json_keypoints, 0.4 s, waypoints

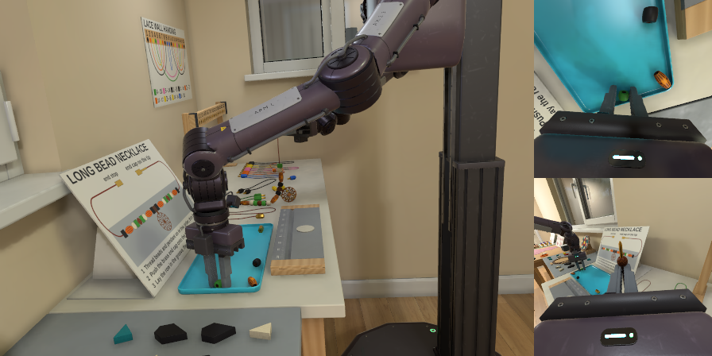R 406 -174 232, 71 70 -1, 70 -71 -1, 4. L 506 381 17, 0 0 -100, -91 42 0, 22. Base. Camera 305 1141 417, 11 -96 -24, -99 -9 -8
{"right": {"points": [320.5, -258.2, 233.3, 397.4, -165.3, 232.6, 414.1, -182.2, 232.3]}, "left": {"points": [506.5, 380.7, 136.7, 487.1, 389.8, 16.7, 525.6, 371.7, 16.7]}, "base": [0.0, 0.0, 0.000]}

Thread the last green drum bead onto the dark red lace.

{"right": {"points": [320.8, -258.4, 233.1, 399.0, -166.8, 232.5, 413.1, -181.0, 232.2]}, "left": {"points": [506.4, 380.6, 136.9, 493.1, 386.8, 16.9, 519.8, 374.3, 17.0]}, "base": [-0.1, 0.2, 0.000]}
